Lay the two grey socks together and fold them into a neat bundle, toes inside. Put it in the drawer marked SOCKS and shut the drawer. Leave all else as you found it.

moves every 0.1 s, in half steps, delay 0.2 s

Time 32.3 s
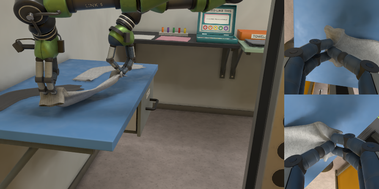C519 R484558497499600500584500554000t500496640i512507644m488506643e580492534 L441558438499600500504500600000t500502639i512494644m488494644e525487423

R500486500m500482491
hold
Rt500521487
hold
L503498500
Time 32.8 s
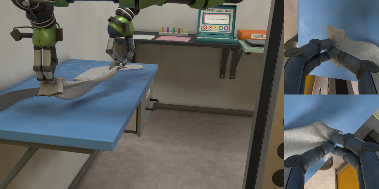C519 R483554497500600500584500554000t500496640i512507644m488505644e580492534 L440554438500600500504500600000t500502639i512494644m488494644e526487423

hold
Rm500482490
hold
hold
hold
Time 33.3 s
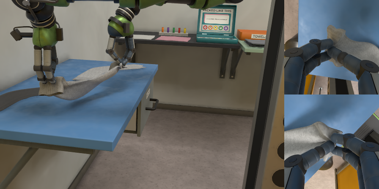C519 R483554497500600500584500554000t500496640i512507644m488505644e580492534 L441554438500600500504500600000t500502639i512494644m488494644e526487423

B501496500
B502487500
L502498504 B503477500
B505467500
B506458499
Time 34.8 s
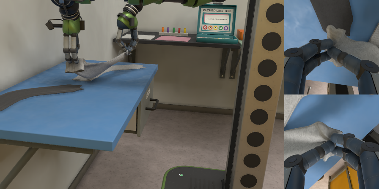C519 R486554567500600500584500554000t500496640i512507644m488505644e583492603 L443554509500600500504500600000t500502639i512494644m488494644e528487492

B507454500
B506461500
B504470500
B502480500
B501490499
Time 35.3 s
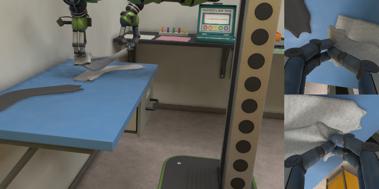C519 R487554592500600500584500554000t500496640i512507644m488505644e583492628 L443554533500600500505500600000t500502639i512494644m488494644e528487516

hold
hold
hold
hold
hold
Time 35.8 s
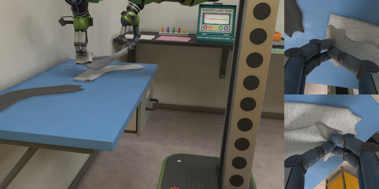C519 R487554593500600500585500553000t500496640i512507644m488505644e584492630 L444554535500600500505500600000t500502639i512494644m488494644e529487519

hold
hold
hold
hold
R494500516500502500500 L488498519500502500500
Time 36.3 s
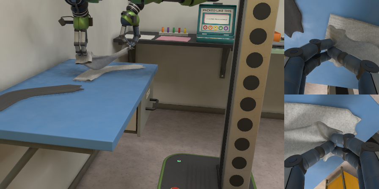C519 R487554594500600500585500553000t500496640i512507644m488505644e584492630 L444554535500600500505500600000t500502639i512494644m488494644e529487519

R484500535500506500500 L475498542500506500500
R472500559500510500500 L456498574500510500500
R466500575500512500500 L444500593500512500500
R466506578500512500500 L443506597499512501500m500519490
R473514568500510500500 L452514584500510503500
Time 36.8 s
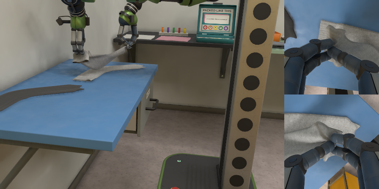C519 R483554603500600500587500549000t500496640i512507644m488505644e582492629 L437554546501600500510500600000t500502639i512494644m488494644e520483522

R498532531 L486530542501506501500
R525546493501504501500 L518542498
R548552463 L547550464
R558550453 L556550451
R552548456 L553550454
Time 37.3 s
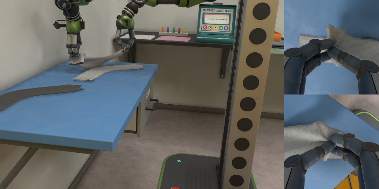C519 R483562608500600500589500545000t500496640i512507644m488505644e583492629 L434561554500600500514500599000t500502639i512494644m488495644e514480525

R544550464 L542550463
R529550475 L529550475
R519546485 L518546484
R510530493t500513493i500487494m500489495 L510530493t500489494i500512494m500512494
R506514497t500498501i500500499m500502500 L506512497t500504502i500499499m500498499
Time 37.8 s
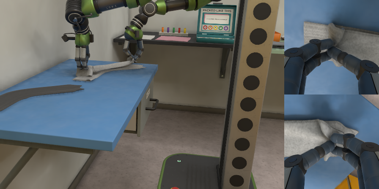C519 R492573600500600500590500545000t500496640i512507644m488505644e587491631 L443573546500600501514499599000t500502639i512494644m488495644e520483522

Rt500486504i500510502m500512502 Lt500516506i500489502m500489502
Rt500484505i500511502m500513503 Lt500518506i500488502m500487502
Rt500487504m500511502 Lt500514504
Rt500495501i500504501m500505501 Lt500505501m500495501
Rt500499500m500501500 Lm500499501
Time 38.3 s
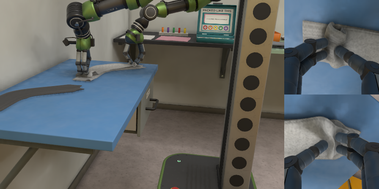C519 R492575600500600500590500545019t500482645i512517646m488517646e587491631 L443575545500600500514500599018t500518645i512483646m488483646e520483522

Rt500496500i500505500m500504500 Lt500504500i500495501m500495501
R506498500500498500500t500491500i500509500m500508500 L504498496500498500500t500509500i500491500m500491500
R511498500500494500500 L505498491500496500500t500508500i500492500m500492500
R516498501500494500500m500505500 L507498487500494500500i500495500
R516500501500494500500 L505500486500494500500
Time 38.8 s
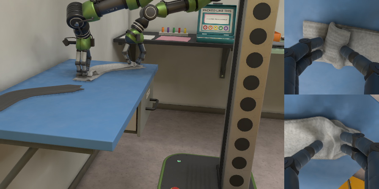C519 R492574600500600500589500546035t500473645i512525646m488525647e587491631 L443575545500600500513500599034t500526645i512475646m488475647e520483522

R511504502500494500500 L505504488499494501500
R510510501 L504510493
R506516500 L504516496500498500500
R504518501 L501518499
R500512500 L501512499
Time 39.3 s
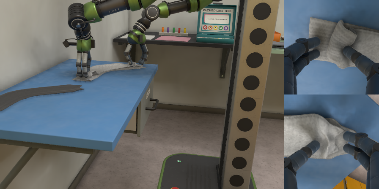C519 R495576600500600500587500549038t500472645i512527646m488527647e588491631 L444576543500600500510500600038t500528645i512473646m488473647e521484521

hold
R503504500
hold
hold
Rt500499501 L503504500
hold
